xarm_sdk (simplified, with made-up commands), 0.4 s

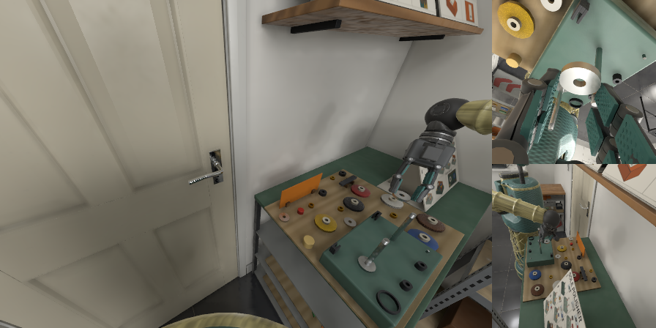R 675 -157 229, -52 9 -85, -15 -99 -1, 41. Camera 125 47 562, 70 45 -56, 54 -84 0
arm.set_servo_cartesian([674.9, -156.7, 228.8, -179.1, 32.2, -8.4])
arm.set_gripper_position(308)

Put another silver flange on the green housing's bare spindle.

arm.set_servo_cartesian([654.6, -179.3, 233.0, -179.5, 32.6, -7.6])
arm.set_gripper_position(236)
